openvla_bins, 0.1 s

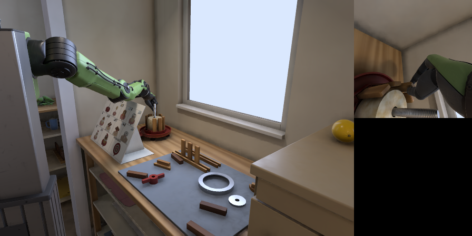R -142 -48 1495, 44 84 31, 0 -35 94, 0, tips 15 36 124, 16 55 125, 7 45 62, -10 44 55. Camera 529, 0 -96 -28

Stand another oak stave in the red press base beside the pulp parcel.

128 131 129 128 128 128 1 128 128 128 128 128 128 128 128 128 128 128 128
